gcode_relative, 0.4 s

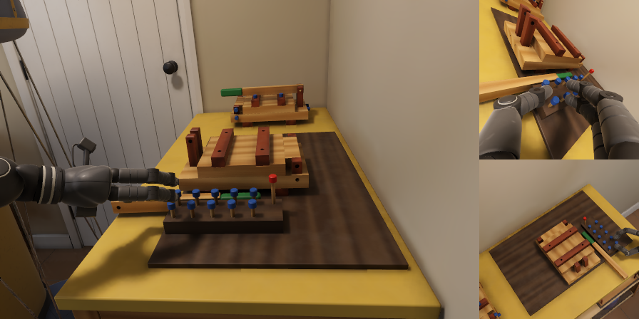R 529 -416 101, 83 38 -40, 55 -70 46, 24, tips 0 -24 177, 15 22 178, -15 22 178. Base. Camera 606 -980 394, 12 91 -40, 98 -17 -8

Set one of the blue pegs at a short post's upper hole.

G91 G1 X1.4 Y-0.1 Z-4.5 A-0.2 B-0.4 C0.0 S24.1
